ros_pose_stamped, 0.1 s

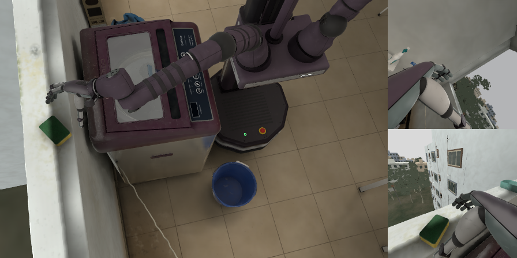R 309 -946 1277, 30 -53 -79, -74 -65 15, 114, tips 15 -24 137, 21 109 141, 4 109 141, -13 110 136, -28 111 118. L 489 76 1555, 0 -99 10, -100 0 -1, 114, tips 15 24 137, 21 -109 141, 4 -109 141, -13 -110 136, -28 -111 118. Camera 830 -706 2386, -32 14 -94, 23 97 7
right_pose: {position: {x: 0.3094, y: -0.9463, z: 1.2770}, orientation: {x: 0.871, y: -0.369, z: 0.256, w: 0.198}}
right_gripper: {position: 0.1142}
right_thumb: {thumb_x: 0.0151, thumb_y: -0.0244, thumb_z: 0.1374}
right_index: {index_x: 0.0210, index_y: 0.1092, index_z: 0.1406}
right_middle: {middle_x: 0.0040, middle_y: 0.1094, middle_z: 0.1405}
right_ring: {ring_x: -0.0125, ring_y: 0.1100, ring_z: 0.1359}
right_little: {little_x: -0.0281, little_y: 0.1110, little_z: 0.1182}
left_pose: {position: {x: 0.4887, y: 0.0758, z: 1.5549}, orientation: {x: 0.471, y: -0.476, z: 0.527, w: 0.523}}
left_gripper: {position: 0.1142}
left_thumb: {thumb_x: 0.0150, thumb_y: 0.0244, thumb_z: 0.1374}
left_index: {index_x: 0.0211, index_y: -0.1093, index_z: 0.1406}
left_middle: {middle_x: 0.0040, middle_y: -0.1093, middle_z: 0.1405}
left_ring: {ring_x: -0.0125, ring_y: -0.1100, ring_z: 0.1359}
left_little: {little_x: -0.0280, little_y: -0.1111, little_z: 0.1181}

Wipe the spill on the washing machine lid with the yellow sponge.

right_pose: {position: {x: 0.3244, y: -0.9756, z: 1.2584}, orientation: {x: 0.871, y: -0.369, z: 0.256, w: 0.197}}
right_gripper: {position: 0.1112}
right_thumb: {thumb_x: 0.0151, thumb_y: -0.0161, thumb_z: 0.1400}
right_index: {index_x: 0.0210, index_y: 0.1044, index_z: 0.1411}
right_middle: {middle_x: 0.0039, middle_y: 0.1075, middle_z: 0.1405}
right_ring: {ring_x: -0.0125, ring_y: 0.1060, ring_z: 0.1359}
right_little: {little_x: -0.0281, little_y: 0.1081, little_z: 0.1191}
left_pose: {position: {x: 0.4884, y: 0.0767, z: 1.5550}, orientation: {x: 0.471, y: -0.476, z: 0.528, w: 0.523}}
